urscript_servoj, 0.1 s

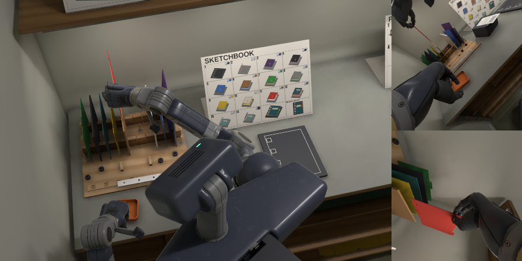R joints 32 61 -46 91 31 -60 -55, 684 -188 328, 82 -38 -42, 43 90 3, 0, tips 16 42 123, 21 53 123, 5 54 124, -10 40 66, -21 39 59. L joints 36 18 -55 127 33 -92 -11, 380 42 139, 8 -11 -99, -65 75 -14, 8, tips 15 -31 124, 15 -62 125, 6 -44 74, -10 -40 66, -22 -39 60. Torso joints 570. Base. Camera -309 316 1422, 48 -41 -77, -68 -73 -4
servoj([0.5555, 1.0667, -0.8070, 1.5965, 0.5427, -1.0478, -0.9528]) # right
rq_move(255) # right
set_thumb([0.016, 0.042, 0.123]) # right
set_index([0.021, 0.053, 0.123]) # right
set_middle([0.005, 0.054, 0.124]) # right
set_ring([-0.010, 0.040, 0.066]) # right
set_little([-0.021, 0.039, 0.059]) # right
servoj([0.6348, 0.3171, -0.9557, 2.2177, 0.5790, -1.6041, -0.1903]) # left
rq_move(235) # left
set_thumb([0.015, -0.031, 0.124]) # left
set_index([0.015, -0.062, 0.125]) # left
set_middle([0.006, -0.044, 0.074]) # left
set_ring([-0.010, -0.040, 0.066]) # left
set_little([-0.022, -0.039, 0.060]) # left
set_torso([0.570])
set_base([0.000, 0.000, 0.0000])

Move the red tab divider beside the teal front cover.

servoj([0.4727, 1.1008, -0.8085, 1.4746, 0.5075, -0.9826, -0.9398]) # right
set_thumb([0.020, 0.061, 0.115]) # right
set_index([0.020, 0.041, 0.117]) # right
set_middle([0.005, 0.048, 0.121]) # right
servoj([0.6352, 0.3164, -0.9559, 2.2185, 0.5790, -1.6045, -0.1905]) # left
rq_move(234) # left
set_index([0.015, -0.063, 0.125]) # left
set_middle([0.006, -0.044, 0.075]) # left
set_little([-0.021, -0.039, 0.060]) # left
set_base([0.000, 0.000, 0.0001])
